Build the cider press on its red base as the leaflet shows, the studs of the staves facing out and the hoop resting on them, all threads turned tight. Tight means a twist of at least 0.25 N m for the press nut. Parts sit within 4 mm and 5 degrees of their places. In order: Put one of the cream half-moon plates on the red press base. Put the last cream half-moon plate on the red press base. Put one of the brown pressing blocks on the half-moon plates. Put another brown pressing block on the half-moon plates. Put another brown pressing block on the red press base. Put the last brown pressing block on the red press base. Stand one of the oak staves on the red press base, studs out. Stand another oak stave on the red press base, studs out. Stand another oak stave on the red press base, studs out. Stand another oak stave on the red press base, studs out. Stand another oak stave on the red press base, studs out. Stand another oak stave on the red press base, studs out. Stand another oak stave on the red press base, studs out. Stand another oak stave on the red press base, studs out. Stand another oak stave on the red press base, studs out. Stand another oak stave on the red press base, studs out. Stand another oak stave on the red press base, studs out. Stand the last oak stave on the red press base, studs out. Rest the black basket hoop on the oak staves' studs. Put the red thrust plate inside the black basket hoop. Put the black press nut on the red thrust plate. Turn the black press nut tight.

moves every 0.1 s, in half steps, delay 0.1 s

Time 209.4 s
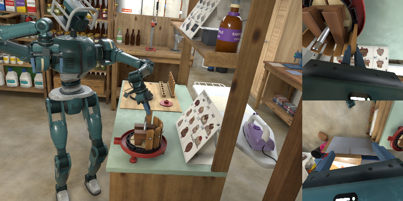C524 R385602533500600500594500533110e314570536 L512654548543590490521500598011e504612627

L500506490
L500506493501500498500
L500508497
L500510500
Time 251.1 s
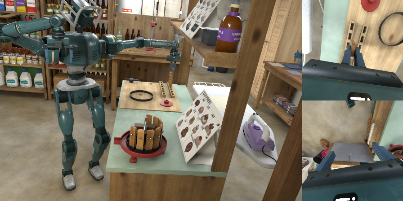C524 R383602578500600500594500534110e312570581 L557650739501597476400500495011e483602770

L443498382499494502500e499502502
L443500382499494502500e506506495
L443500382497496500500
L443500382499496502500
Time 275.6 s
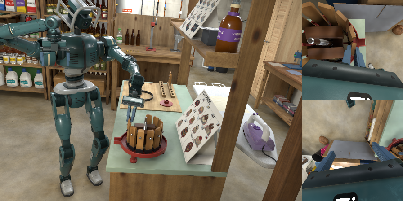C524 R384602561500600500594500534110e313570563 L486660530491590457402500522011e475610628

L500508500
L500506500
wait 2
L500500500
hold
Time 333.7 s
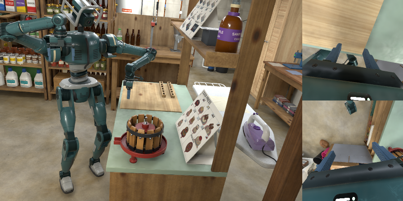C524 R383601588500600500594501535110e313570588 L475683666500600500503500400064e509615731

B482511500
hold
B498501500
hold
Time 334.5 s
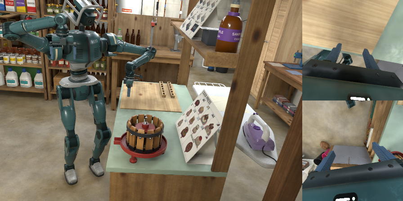C524 R383602596500600500594500535110e312570598 L474683675500600500503500400064e509615741

B494504500
B494504500
B493504500
B493504500
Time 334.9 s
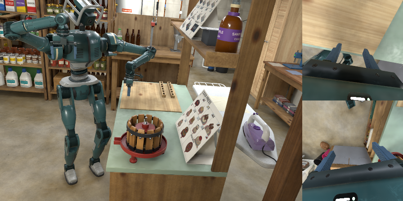C524 R383602599500600500594500535110e312570601 L474683677500600500503500400064e508615744

B492505500
B491505500
B491506501
B491506501
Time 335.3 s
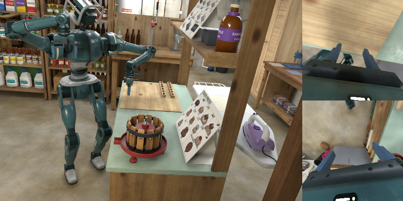C524 R382602603500600500594500535110e312570605 L474683682500600500503500400064e508615748

B491506500
B491505499
B491505500
B491506500
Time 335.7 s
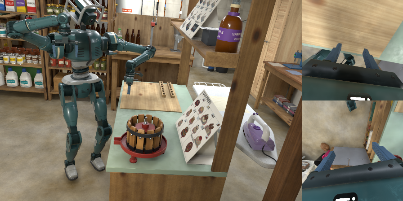C524 R382602608500600500594500535110e311570609 L474683686500600500503500400064e508615752

B491506500
B491506500
B491505500
B492505500
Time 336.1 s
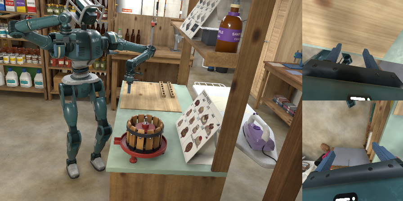C524 R382602612500600500594500535110e311570614 L474683691500600500504500400064e508615757

B493504500
B493504500
B494504500
B494504500
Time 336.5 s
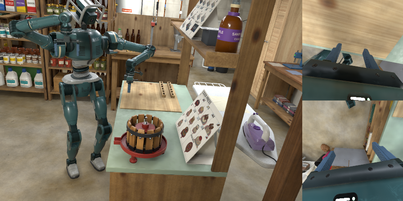C524 R382602616500600500594500535110e311570618 L473683694500600500504500400064e507615761

B495503500
B496502500
B497502500
hold
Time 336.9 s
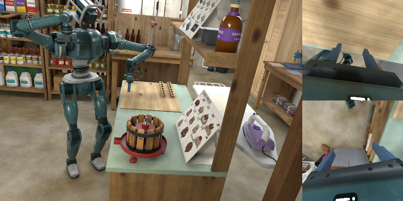C524 R381602618500600500594500535110e311570620 L473683697500600500504500400064e507615763

B499501500
hold
hold
B499500500
hold
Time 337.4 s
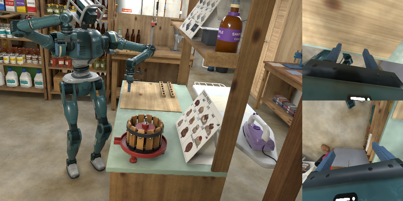C524 R382602619500600500594500535110e311570621 L473683697500600500504500400064e507615764

B499501500
B499501500
B498501500
B498501500
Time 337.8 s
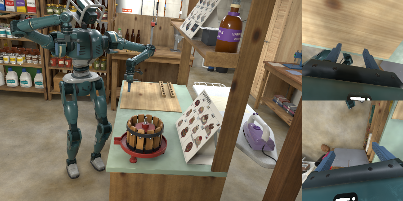C524 R382602619500600500594500535110e311570621 L473683698500600500504500400064e507615765

B497502500
B497502500
B497502500
B497502500
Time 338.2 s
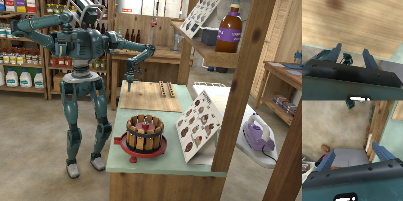C524 R381602620500600500594500535110e311570623 L473683699500600500504500400064e507615766

B497502500
B497502500
B496502500
B496502500
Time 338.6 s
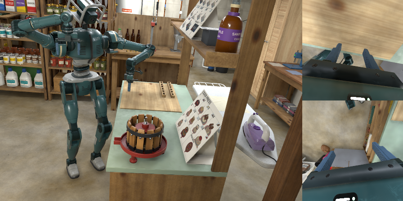C524 R381602622500600500594500535110e311570624 L473683701500600500504500400064e507615767

B496503500
B496503500
B495503500
B495503500
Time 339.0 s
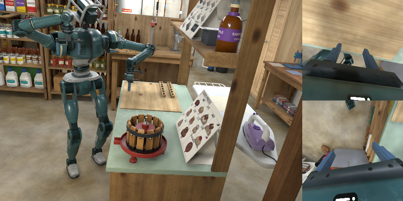C524 R381602624500600500594500535110e311570626 L473683703500600500504500400064e507615770

B495503500
B496503500
B496503500
B495503500
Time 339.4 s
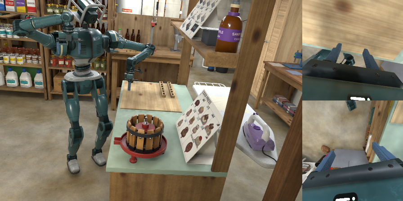C524 R381602627500600500594500535110e310570629 L473683705500600500504500400064e507615772

B495502500
B495502500
B496503500
B496503500
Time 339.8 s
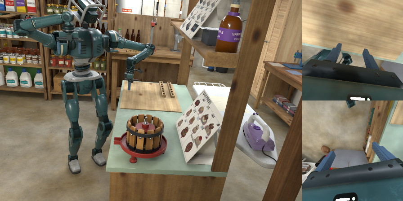C524 R381602629500600500594500535110e310570631 L472683707500600500504500400064e506615774

B495503500
B495503500
B496503500
B496502500
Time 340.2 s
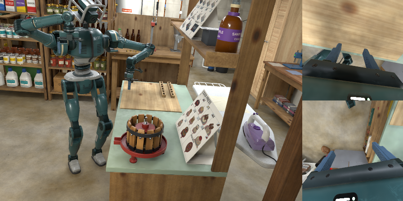C524 R381602631500600500594500535110e310570633 L472683710500600500504500400064e506615777

B496502501
B496502500
B496503500
B497502500
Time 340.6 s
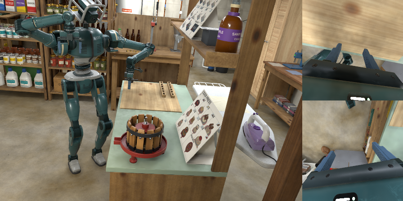C524 R381602633500600500594500535110e310570635 L472683712500600500504500400064e506615779

B497502500
B497502500
B497502500
B498501500
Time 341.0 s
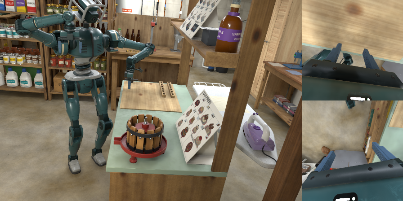C524 R381602635500600500594500535110e310570637 L472683713500600500504500400064e506615780

B498501500
hold
B499501500
B499501500
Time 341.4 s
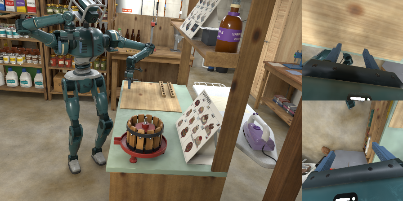C524 R381602636500600500594500535110e310570638 L472683714500600500504500400064e506615781

hold
hold
B498501500
B490506500
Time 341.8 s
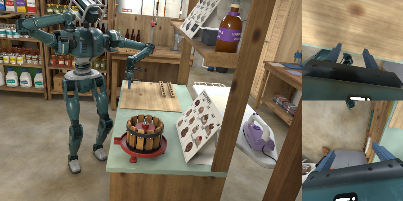C524 R381602636500600500594500535110e310570638 L472683715500600500504500400064e506615782

B479513500
B472517500
B475515500
B487508500
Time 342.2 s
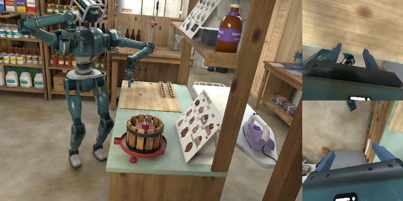C524 R380602645500600500594500535110e309570647 L472683723500600500504500400064e506615790

hold
B501500500
hold
B498501500
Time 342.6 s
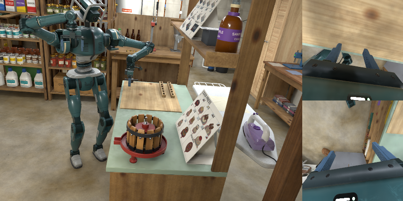C524 R380602648500600500594500535110e309570651 L471683727500600500504500400064e505615794

B497501500
B497502500
B497502500
B496503500
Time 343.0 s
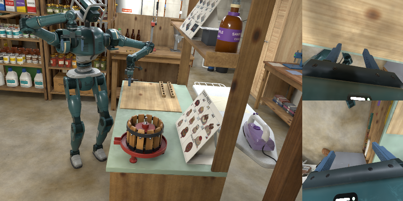C524 R380602650500600500594500535110e309570652 L471683728500600500504500400064e505615795

B495503500
B495503500
B494503500
B494504500
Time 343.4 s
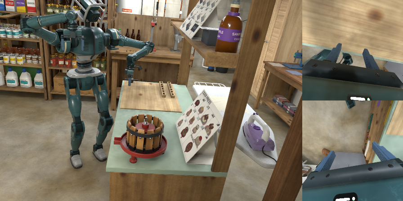C524 R380602652500600500594500535110e309570654 L471683731500600500504500400064e505615797

B494504500
B494504500
B493504500
B492505500
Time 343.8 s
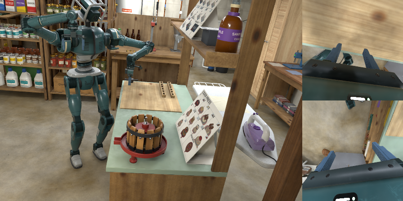C524 R380602655500600500594500535110e309570657 L471683734500600500504500400064e505615800

B492505500
B492505500
B492505500
B491505500
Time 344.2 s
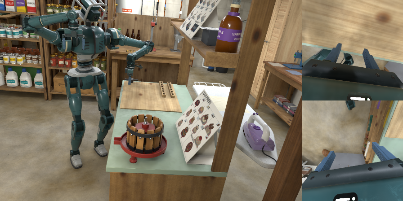C524 R379602659500600500594500535110e308570661 L471683738500600500504500400064e505615804

B491506500
B491506500
B491506500
B491505501
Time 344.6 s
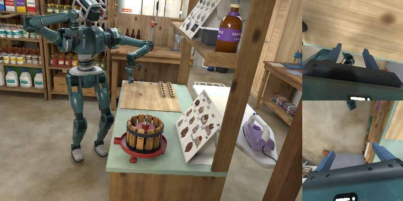C524 R379602663500600500594500535110e308570666 L471683742500600500504500400064e505615809

B491506501
B490506500
B490506499
B490506500
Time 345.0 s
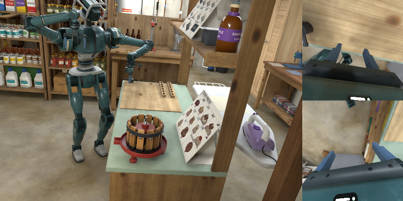C524 R379602668500600500594500535110e308570670 L470683747500600500504500400064e504615814

B491506500
B491506500
B491506500
B490505500
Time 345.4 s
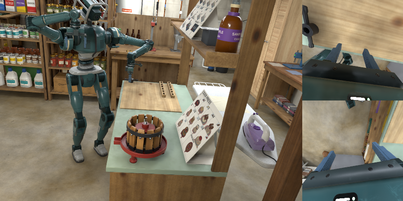C524 R379602673500600500594500535110e308570675 L470683751500600500504500400064e504615818

B491505500
B491505500
B491506500
B491506500
